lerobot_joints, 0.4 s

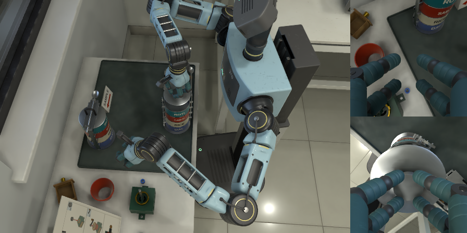R joints 103 20 -78 117 -72 98 -23, 310 -5 254, 1 0 -100, 54 -84 0, 8, tips 19 -12 129, 19 12 130, -19 13 130, -19 -14 130. L joints 61 64 -46 116 -98 76 -83, 521 213 236, 45 -36 -82, -62 -79 0, 18, tips 18 17 131, 19 -17 131, -19 -17 131, -19 17 131. Torso joints 718. Base. Camera 422 682 1260, -8 -50 -87, -99 15 0
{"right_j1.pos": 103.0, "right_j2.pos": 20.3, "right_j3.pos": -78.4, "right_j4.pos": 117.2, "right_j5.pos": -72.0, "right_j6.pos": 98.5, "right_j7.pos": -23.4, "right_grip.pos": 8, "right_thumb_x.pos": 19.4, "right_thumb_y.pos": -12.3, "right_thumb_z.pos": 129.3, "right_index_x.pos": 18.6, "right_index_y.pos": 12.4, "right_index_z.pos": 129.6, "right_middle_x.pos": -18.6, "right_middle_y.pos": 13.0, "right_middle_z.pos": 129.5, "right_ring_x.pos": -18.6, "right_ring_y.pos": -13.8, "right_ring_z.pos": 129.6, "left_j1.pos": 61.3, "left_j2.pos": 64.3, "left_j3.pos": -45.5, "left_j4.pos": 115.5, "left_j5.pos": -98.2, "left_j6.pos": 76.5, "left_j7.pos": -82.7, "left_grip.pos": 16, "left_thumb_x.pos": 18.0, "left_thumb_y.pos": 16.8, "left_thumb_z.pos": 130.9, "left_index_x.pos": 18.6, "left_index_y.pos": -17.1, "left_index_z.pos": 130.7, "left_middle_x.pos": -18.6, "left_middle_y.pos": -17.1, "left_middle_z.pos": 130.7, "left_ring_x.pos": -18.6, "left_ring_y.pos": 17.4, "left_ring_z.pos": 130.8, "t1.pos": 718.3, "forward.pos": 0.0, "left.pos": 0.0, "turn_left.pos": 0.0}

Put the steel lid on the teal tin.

{"right_j1.pos": 100.1, "right_j2.pos": 21.8, "right_j3.pos": -81.3, "right_j4.pos": 121.0, "right_j5.pos": -77.1, "right_j6.pos": 94.9, "right_j7.pos": -22.7, "right_grip.pos": 0, "right_thumb_x.pos": 18.3, "right_thumb_y.pos": -3.4, "right_thumb_z.pos": 125.5, "right_index_x.pos": 18.6, "right_index_y.pos": -2.6, "right_index_z.pos": 122.6, "right_middle_x.pos": -18.6, "right_middle_y.pos": -2.0, "right_middle_z.pos": 122.5, "right_ring_x.pos": -18.6, "right_ring_y.pos": 2.2, "right_ring_z.pos": 122.6, "left_j1.pos": 61.3, "left_j2.pos": 64.3, "left_j3.pos": -45.5, "left_j4.pos": 115.5, "left_j5.pos": -98.2, "left_j6.pos": 76.5, "left_j7.pos": -82.7, "left_grip.pos": 16, "left_thumb_x.pos": 18.0, "left_thumb_y.pos": 16.8, "left_thumb_z.pos": 130.9, "left_index_x.pos": 18.6, "left_index_y.pos": -18.0, "left_index_z.pos": 130.3, "left_middle_x.pos": -18.6, "left_middle_y.pos": -17.3, "left_middle_z.pos": 130.3, "left_ring_x.pos": -18.6, "left_ring_y.pos": 17.7, "left_ring_z.pos": 130.7, "t1.pos": 718.3, "forward.pos": 0.1, "left.pos": 0.0, "turn_left.pos": 0.0}
